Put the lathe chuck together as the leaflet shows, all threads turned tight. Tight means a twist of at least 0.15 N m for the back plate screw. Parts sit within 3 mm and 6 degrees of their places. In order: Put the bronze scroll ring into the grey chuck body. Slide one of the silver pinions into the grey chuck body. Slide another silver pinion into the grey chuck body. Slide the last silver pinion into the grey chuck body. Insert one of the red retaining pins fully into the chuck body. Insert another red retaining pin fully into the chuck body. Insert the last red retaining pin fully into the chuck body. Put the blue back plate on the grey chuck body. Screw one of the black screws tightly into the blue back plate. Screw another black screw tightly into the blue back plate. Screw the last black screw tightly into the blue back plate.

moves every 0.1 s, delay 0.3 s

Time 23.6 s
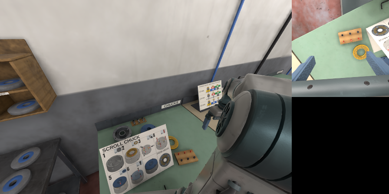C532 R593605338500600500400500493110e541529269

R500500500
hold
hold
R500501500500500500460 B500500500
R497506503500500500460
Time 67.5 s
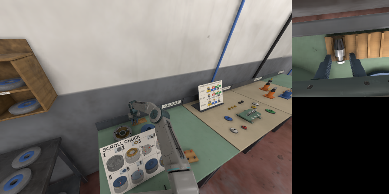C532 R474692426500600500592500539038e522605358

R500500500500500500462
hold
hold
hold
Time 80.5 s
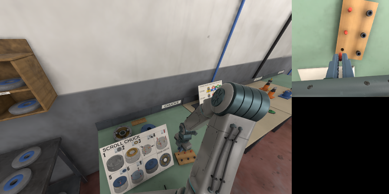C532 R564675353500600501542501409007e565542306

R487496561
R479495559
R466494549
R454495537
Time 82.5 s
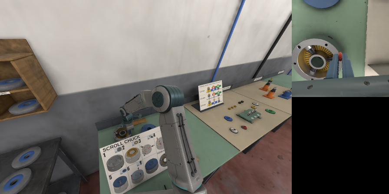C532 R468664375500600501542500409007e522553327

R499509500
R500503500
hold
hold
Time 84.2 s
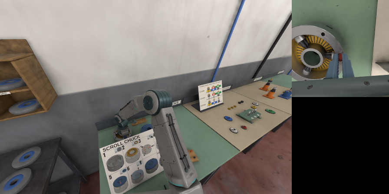C532 R461676374499600501542501409007e513560332

R501506500499500499508
R500502500500500500500
R500494500
R500489500
R499487500
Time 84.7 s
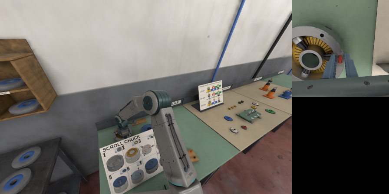C532 R461678373500600500542500409015e513561333

R500488500
R500492500
hold
hold
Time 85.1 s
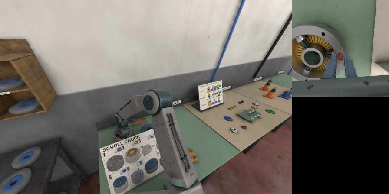C532 R461674373500600500542500409015e514559331

R500500500500500500485
hold
hold
hold
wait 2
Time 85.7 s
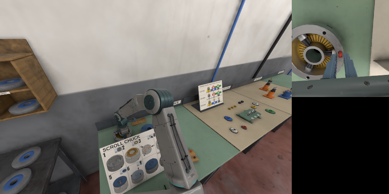C532 R461672373500600500542500409015e514558331

R500501500
R500505500
R500511500
R501515500
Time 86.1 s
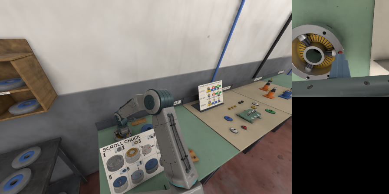C532 R461672373500600500542500409000e514558331

R501522500
R501524500
R501521499
R500514499
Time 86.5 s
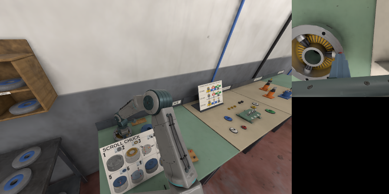C532 R461675374500600501542501409000e513559332

hold
hold
R500505499
R501497499
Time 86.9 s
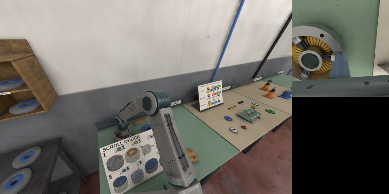C532 R460679374500600501542501409000e512562334

R504482500
R509468502500500500520
R523470506
R537482509
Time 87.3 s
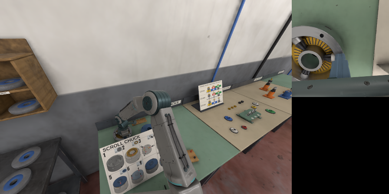C532 R461678373500600500542500409000e513561333

R550494513
R559500515
R563503516
R563503515
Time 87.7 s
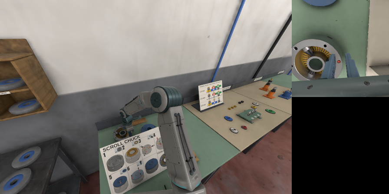C532 R472668376500600500542500409020e520555329

R562503516
R563503516
R563503516
R563503515
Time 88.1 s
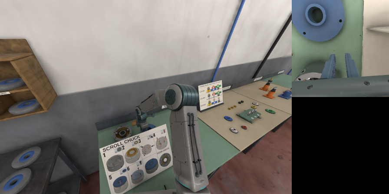C532 R499669383500600500542500409020e534552328

R563503514
R563504512
R563504504
R563504494
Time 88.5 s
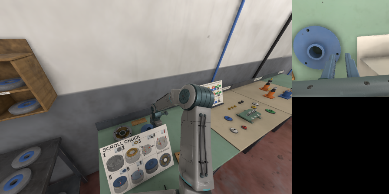C532 R525670389500600500542500409020e548553328

R558504478
R552503466
R543503455
R535503447
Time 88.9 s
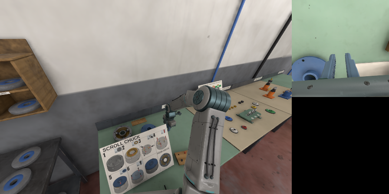C532 R552672389500600500542500409020e561554326

R527503443
R522504444
R517508453
R512513466
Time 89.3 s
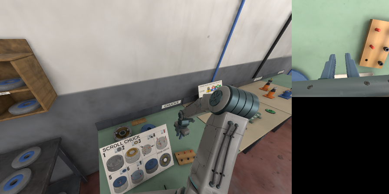C532 R570673367500600500542500409020e570547311

R507516481
R503515492
R501509498
R500503500500500500500
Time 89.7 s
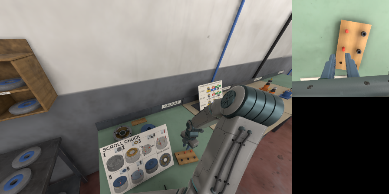C532 R576677352500600500542500409020e571544305

hold
hold
R500504501
R500508500
R500514500
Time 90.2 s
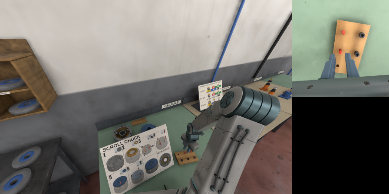C532 R576680351500600500542500409020e573546307

R500518500
R500516500
R500511500
R500505500
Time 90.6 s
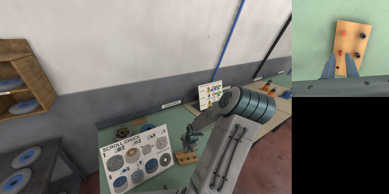C532 R576685351500600500542500409020e574549311

hold
hold
R500499500500500500480
hold
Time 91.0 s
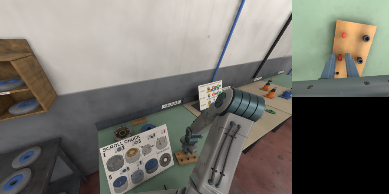C532 R576689351500600500542500409020e574551314

R500500500
hold
hold
hold
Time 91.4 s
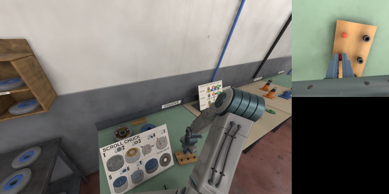C532 R576689351500600500542500409007e574550314

R500494500
R500486500
R499473502
R496465506
R490467518
R483476530
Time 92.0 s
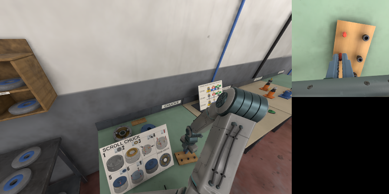C532 R576686351500600500542500409007e574549311

R476486543
R471492551
R466496553
R462496551
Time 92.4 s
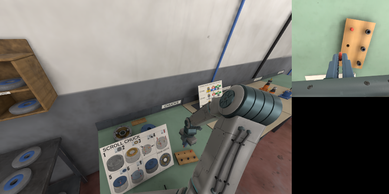C532 R572673358500600500542500409007e570544306

R457496547
R452495541
R447495534
R443495527
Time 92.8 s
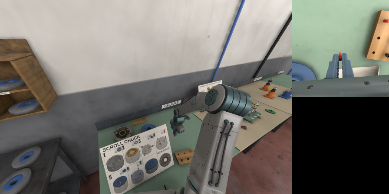C532 R556670382500600500542500409007e564551321

R440495520
R439495514
R438496510
R437496508
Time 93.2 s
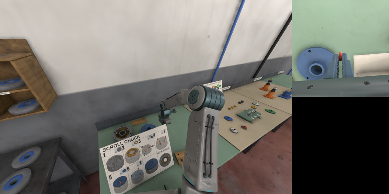C532 R536668394500600500542500409007e556555329

R436496506
R437496506
R437496506
R437496507
